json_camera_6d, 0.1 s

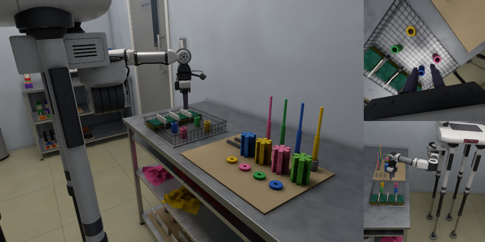R 18 -73 1151, 5 94 34, 1 34 -94, 31. Base. Camera 471, -5 -94 -33
{"arm": {"position": [0.018, -0.073, 1.151], "rotation": [0.998, -0.056, -0.006, 0.013, 0.336, -0.942], "gripper": 0.031}, "base": [0.000, 0.000, 0.000]}

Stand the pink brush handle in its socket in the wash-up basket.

{"arm": {"position": [0.067, -0.083, 1.114], "rotation": [0.988, -0.003, -0.153, -0.143, 0.340, -0.930], "gripper": 0.031}, "base": [0.000, 0.000, 0.000]}
